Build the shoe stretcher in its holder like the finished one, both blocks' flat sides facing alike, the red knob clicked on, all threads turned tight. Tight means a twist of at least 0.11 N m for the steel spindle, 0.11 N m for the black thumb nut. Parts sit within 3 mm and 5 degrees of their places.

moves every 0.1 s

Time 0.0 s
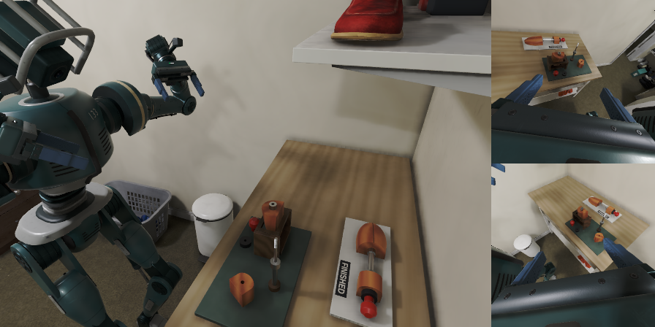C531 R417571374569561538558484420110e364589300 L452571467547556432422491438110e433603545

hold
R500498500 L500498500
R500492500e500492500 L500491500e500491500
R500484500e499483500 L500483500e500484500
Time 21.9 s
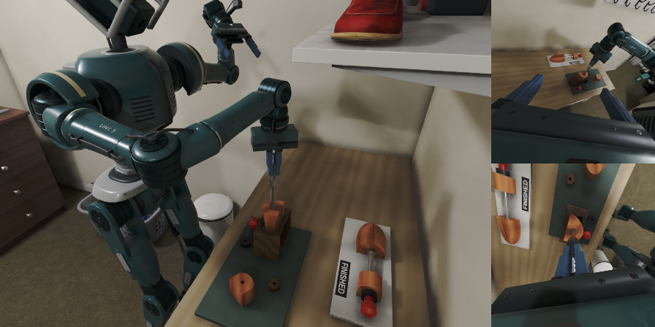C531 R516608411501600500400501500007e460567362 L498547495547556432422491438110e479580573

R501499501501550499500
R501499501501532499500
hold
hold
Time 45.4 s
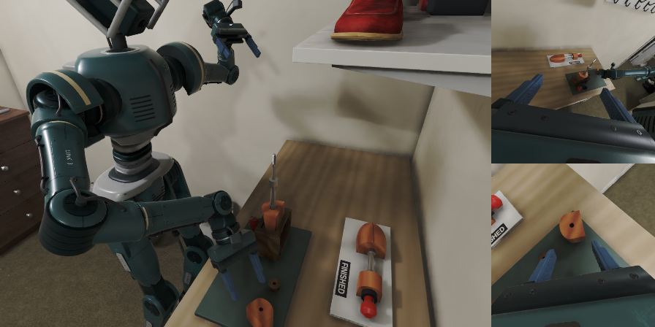C531 R499658357534583455420501441068e429581337 L498547495547556432422491438110e479580573

R513524481499500500500
R511524485e506507506
R508519490
R506511494
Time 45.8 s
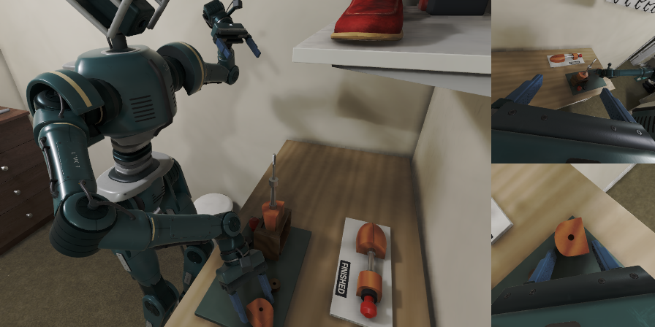C531 R503667351534582454419500441068e431584339 L499547495547556432422491438110e479580573

R502506497
R501502499
hold
hold
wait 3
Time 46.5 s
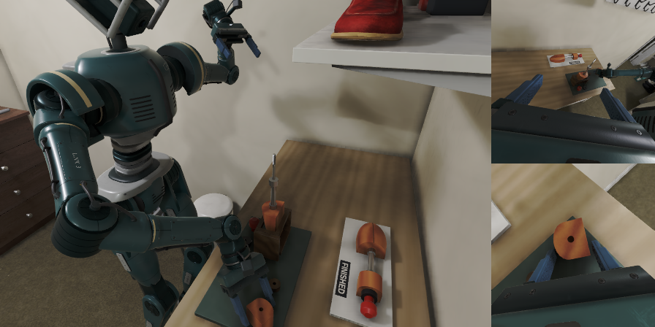C531 R504668350534582454419500441068e431585340 L498547495547556432422491438110e479580573

R497493504
R494485507
R493477507
R494473506
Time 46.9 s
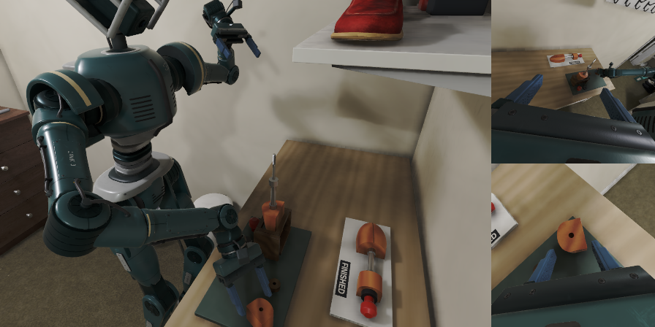C531 R501660353534582454419500441068e430582338 L498547495547556432422491438110e479580573

R497478503500499500500
R499485499
R500492498
hold
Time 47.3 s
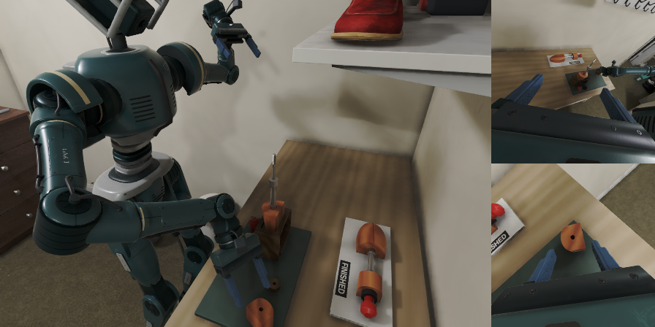C531 R501654353534582455420500440068e428579336 L498547495547556432422491438110e479580573

hold
hold
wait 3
R504507496
R508516491499499500500e505504504
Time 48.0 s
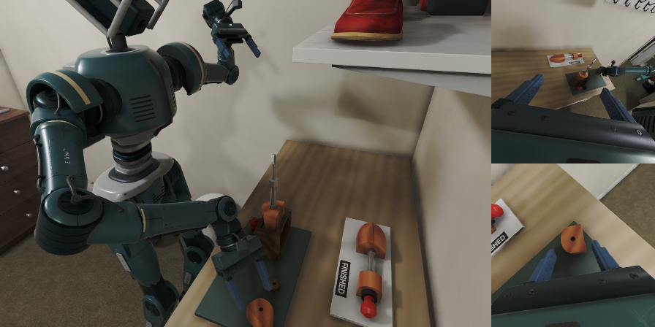C531 R502657352534582455420500440068e428579336 L498547495547556432422491438110e479580573

R510524487e505507505
R512527486e506511507
R510523488e505511507
R507514492e503507505
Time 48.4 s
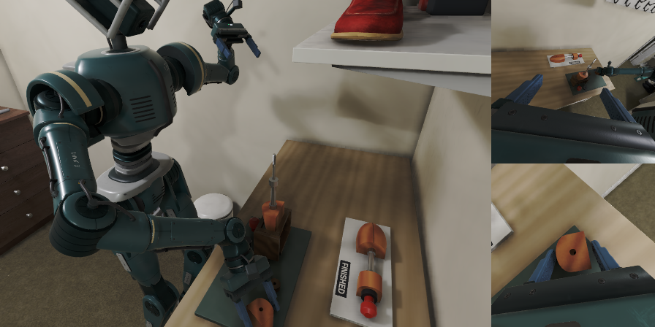C531 R506667346534582454420500439068e431583339 L499547495547556432422491438110e479580573

R503507496e501503502
R501503499e501501501
hold
hold
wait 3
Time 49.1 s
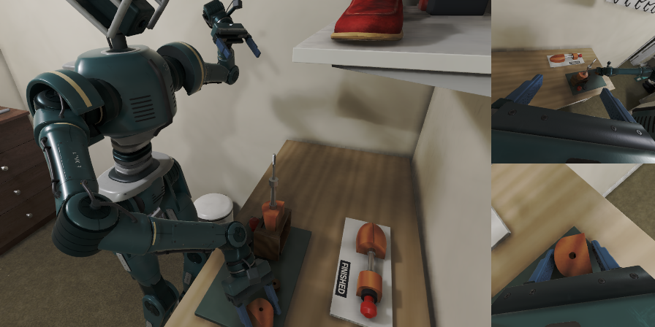C531 R507668345535582454421500439068e432584340 L498547495547556432422491438110e479580573

R500500500500500500460
R500500500500500500460
R500500500500500500460
R500500500500500500460
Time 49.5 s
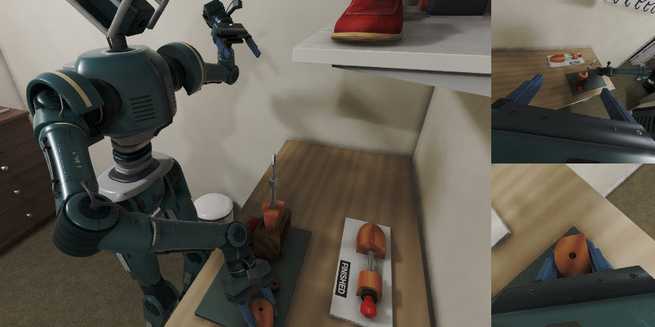C531 R507668345535582454421500439048e432584340 L498547495547556432422491438110e479580573

R500500500500500500460
R500500500500500500490
R500500500500500500490
R500500500500500500490
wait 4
R499493502
R498485505500498501500
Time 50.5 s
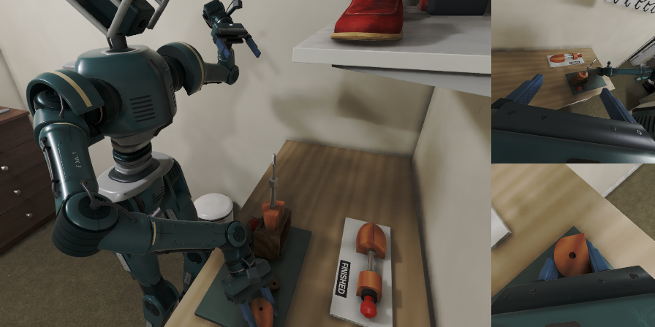C531 R506667346535582454421500439047e431584339 L499547495547556432422491438110e479580573

R497476509501494504500
R497469514502489506500
R499462521503482509500
R499457526503475511500e499468492
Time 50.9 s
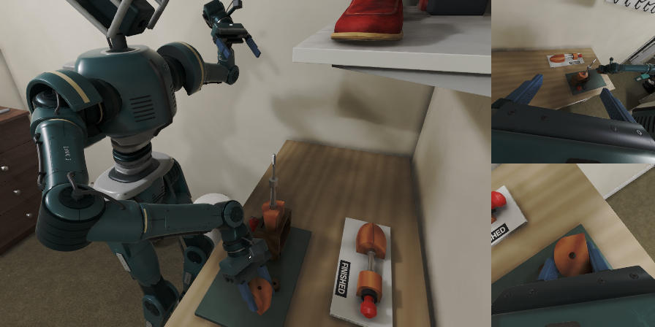C531 R506654352534586463433495426047e429576336 L498547495547556432422491438110e479580573

R500457529504471511500
R501459529504469511500
R502460529504468509500
R502462529505467507500
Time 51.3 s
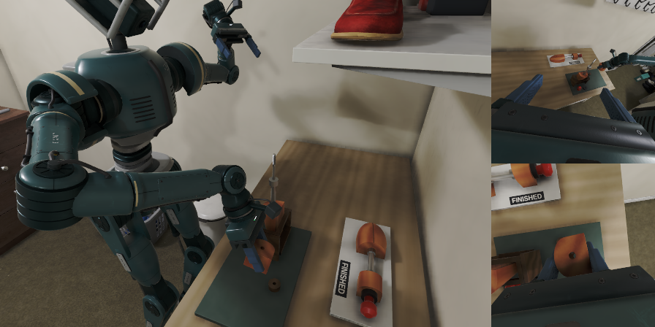C531 R507635365533593485474494404047e429563334 L498547495547556432422491438110e479580573

R502463528506467505500
R501463528506467503500
R501462528506467500500
R502462528506467499500e501488501
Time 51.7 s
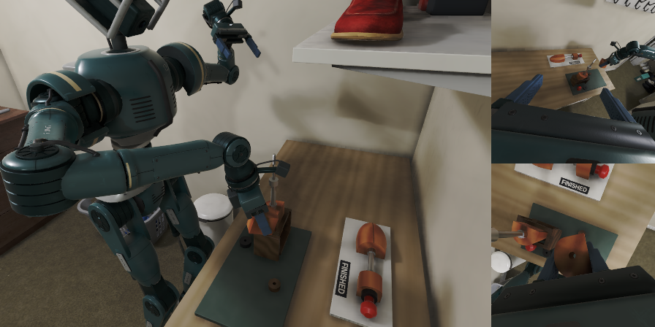C531 R508618378530595510525502403047e428557333 L499547495547556432422491438110e479580573

R502462528506467497500
R502462528507467495500
R501462528507468493500
R501462527508469491500
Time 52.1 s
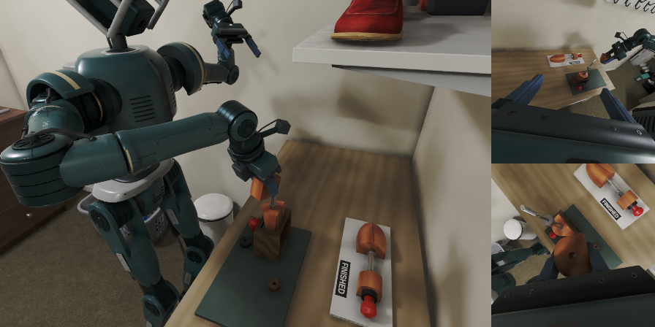C531 R509601390527590534568507427047e430554334 L499547495547556432422491438110e479580573

R501466525507473490500
R501472520506478491500
R501480514505485493500
R501488509503491496500
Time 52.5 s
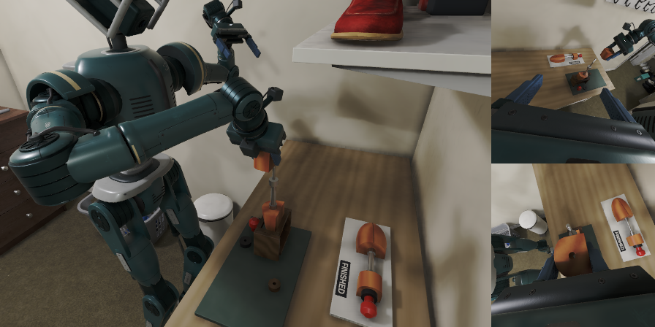C531 R510589399524583550589501455047e432555336 L499547495547556432422491438110e479580573

R500494504501495498500
R500498501
hold
R500500500
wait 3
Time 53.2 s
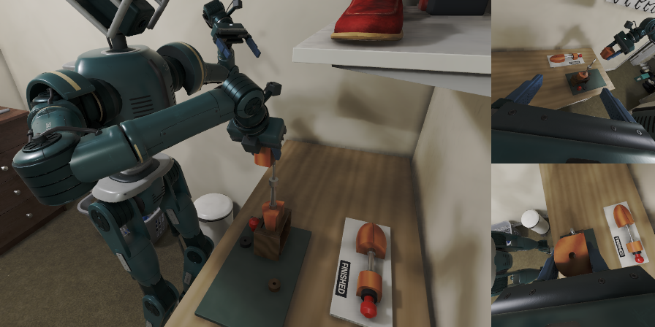C531 R510587400524582552591500459047e433555336 L499547495547556432422491438110e479580573

R503499508
R507498517501500500500
R510497524
R511497527
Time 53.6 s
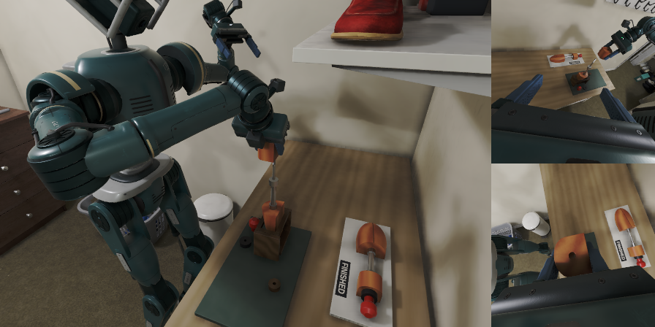C531 R513586407523582553591500459047e438554339 L499547495547556432422491438110e479580573

R509500523500499499500e516495513
R506504515e509496508
R503508507e505502504
R501510502
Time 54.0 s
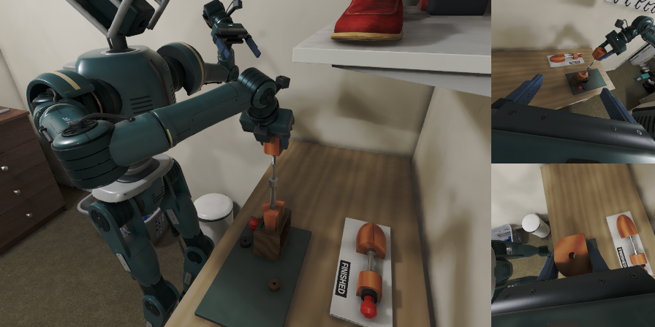C531 R517588414523582553592500460047e443553343 L498547495547556432422491438110e479580573

R500510500
R500509499
R500505500
R500502500
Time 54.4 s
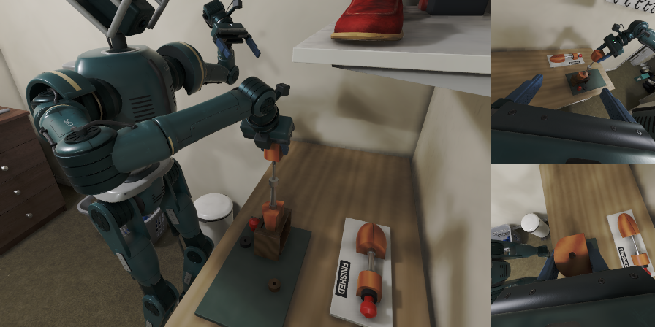C531 R517592414524582553592500460047e443555342 L499547495547556432422491438110e479580573

hold
hold
R499506501498500499500
R498513502495500498500
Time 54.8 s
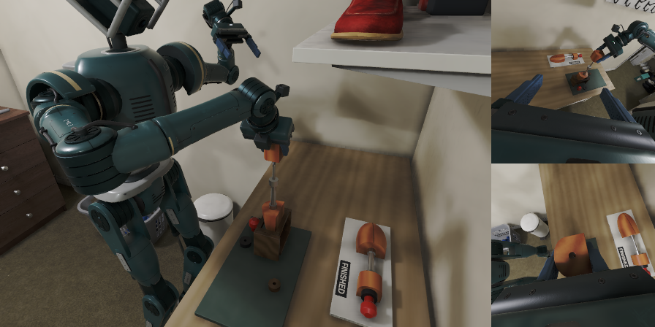C531 R517593414524582552592499460047e443555342 L499547495547556432422491438110e479580573

R499516502
R500514501
R500508500
hold
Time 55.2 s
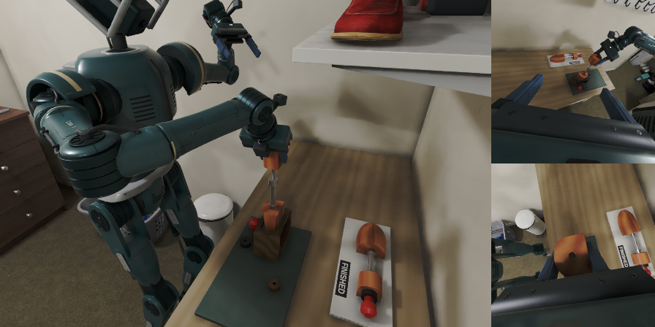C531 R516598414525584549592496460047e443557343 L499547495547556432422491438110e479580573

hold
R500507499502500501500
R501514498505500502500
R501519498
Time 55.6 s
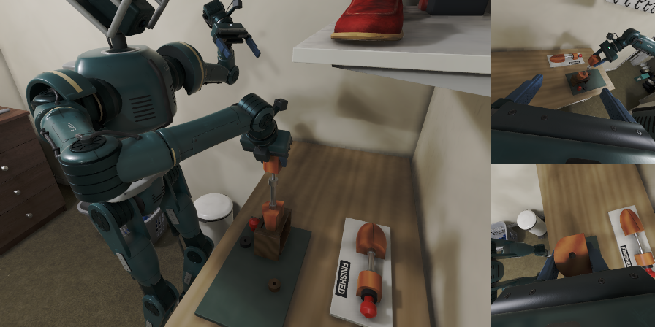C531 R516602414524582552592499460047e442560342 L498547495547556432422491438110e479580573

R501520499
R500516500
R500511500
R500506500
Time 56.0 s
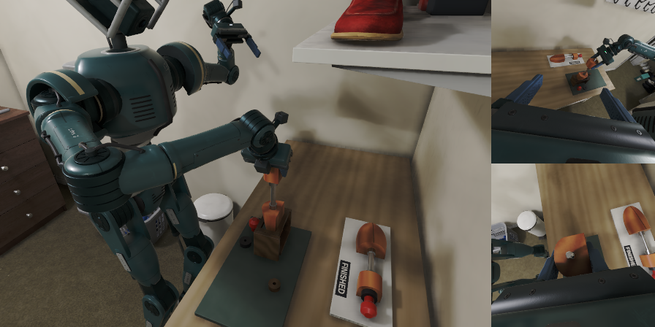C531 R517609414523582553592500460047e442564342 L499547495547556432422491438110e479580573

hold
hold
R500500500500500500518
hold
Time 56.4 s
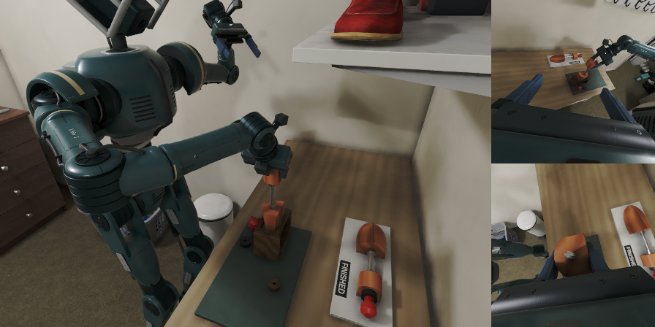C531 R517609414524582553592500460052e442564342 L499547495547556432422491438110e479580573

hold
hold
hold
hold
R496500491500501500500
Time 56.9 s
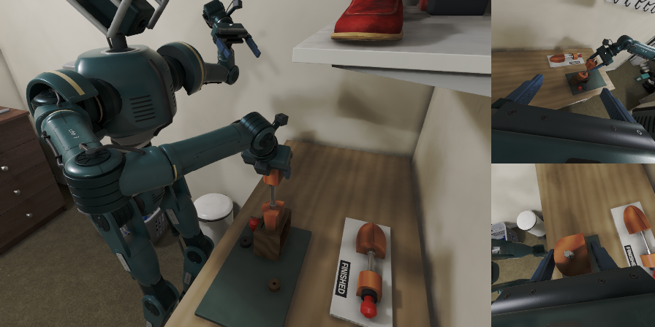C531 R517609414524582553592500460065e442564342 L498547495547556432422491438110e479580573

R491501481500502501500
R485504473499506502500
R481509470497511503500
R480513478496517504500e476491484
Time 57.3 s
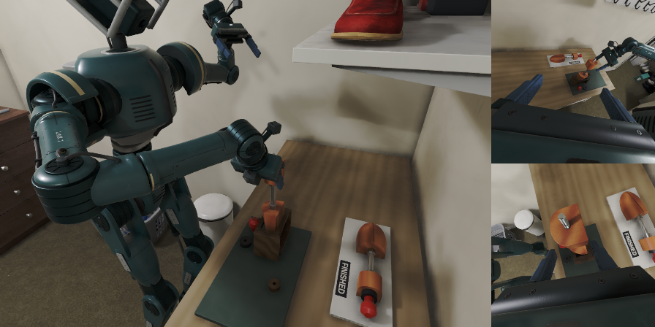C531 R510611403526583549587501451065e433564336 L499547495547556432422491439110e479580573

R480517491495522505500
R480523501495527506500
R481529507495532505500
R481534510496533502500
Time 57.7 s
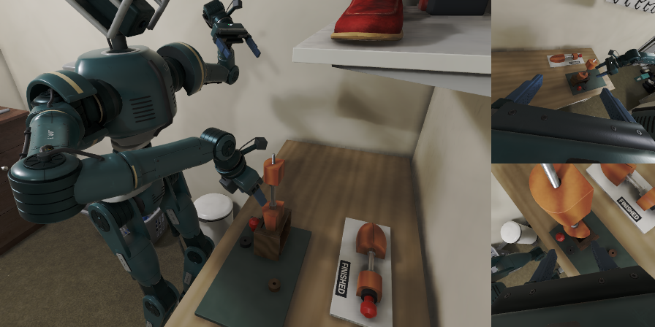C531 R501621403536589530560502420065e429561334 L498547495547556432422491438110e479580573

R481537511497533500500
R482541510499533498500
R482544510500534496500
R484543509501531495500
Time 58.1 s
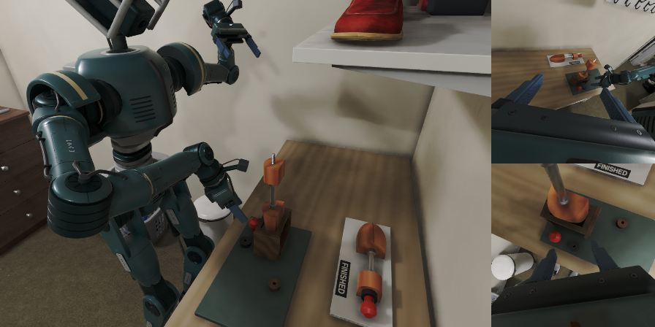C531 R493640408546588506514499401065e435575339 L498547495547556432422491438110e479580573

R486538508501527494500
R489528506501519494500
R493517504501512496500
R497509502501506498500
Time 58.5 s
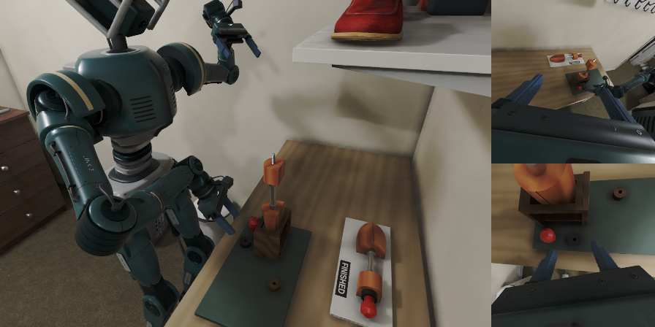C531 R488652411553584492484501401065e436591346 L498547495547556432422491438110e479580573

R499504500500502499500
hold
hold
hold
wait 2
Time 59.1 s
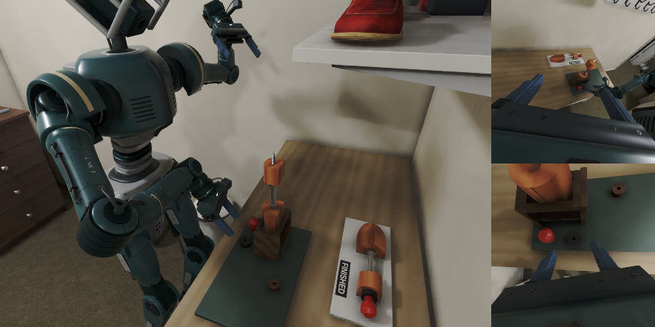C531 R488653411553584491482501402065e436592346 L498547495547556432422491438110e479580573

R505509500500500500491e503500503
R511519499499501501500
R516527498
R518530497
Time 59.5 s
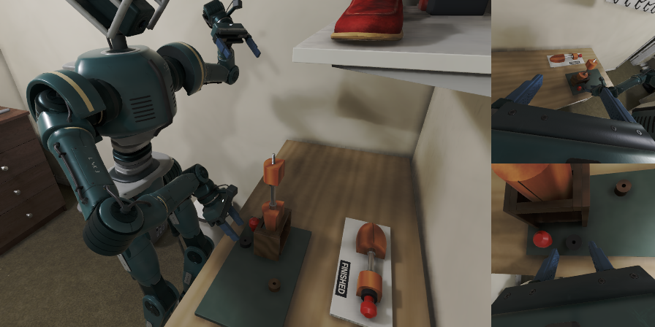C531 R492661410553584489481500402056e438594349 L499547495547556432422491438110e479580573

R515525497
R510516498
R505508500
R502503500
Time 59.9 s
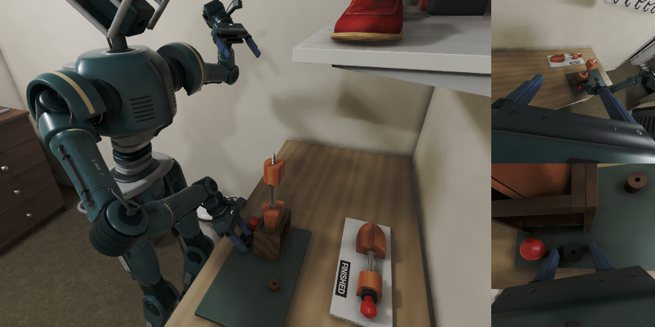C531 R497669409553584490481500402056e438597351 L499547495547556432422491438110e479580573

hold
hold
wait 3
R500500500499500500460
R500500500499500500460
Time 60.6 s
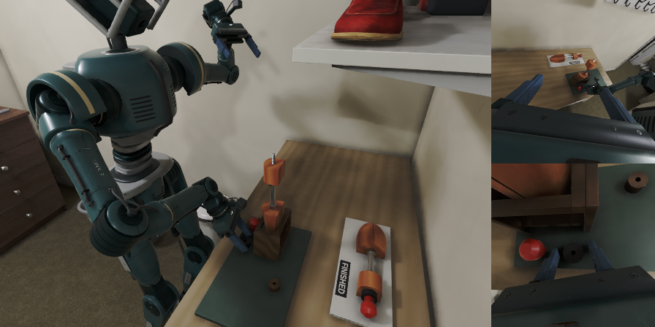C531 R497669409553584489481499402051e438597351 L498547495547556432422491438110e479580573

R500500500500500500460
R500500500500500500460
R500500500500500500490
R500500500500500500490
R500500500500500500490
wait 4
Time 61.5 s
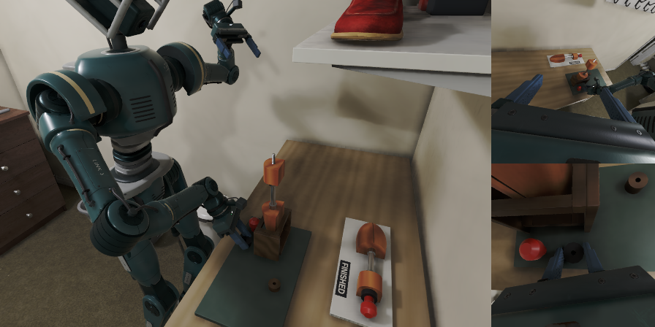C531 R497669409553584489481499402037e438597351 L498547495547556432422491438110e479580573

R498492501
R495483501e502491495
R493473501e502486492
R490465501e501484491
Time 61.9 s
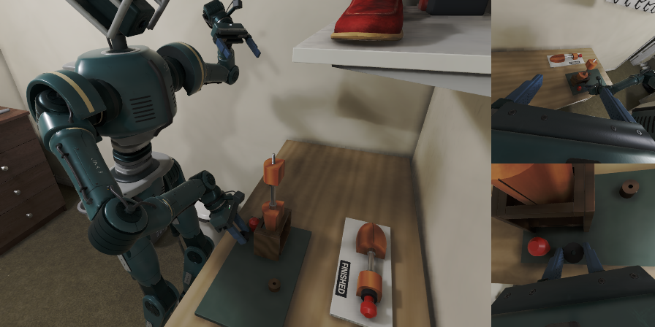C531 R495662410553584489482499402037e439594349 L499547495547556432422491438110e479580573

R488455501e502481490
R487449502500499500500e503478490
R487445502500498501500e504474491
R489444501500497501500e503471490
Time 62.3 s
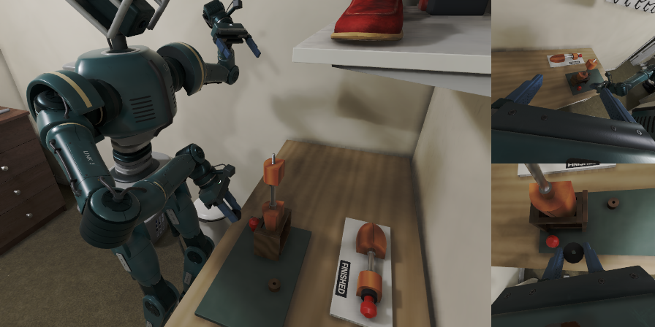C531 R489640411553584490483499401037e439584345 L499547495547556432422491438110e479580573

R492444501500495501500e502469490
R497444500500492501500e500466490
R508446499500488500500e496465489
R518449499500487500500e495465490
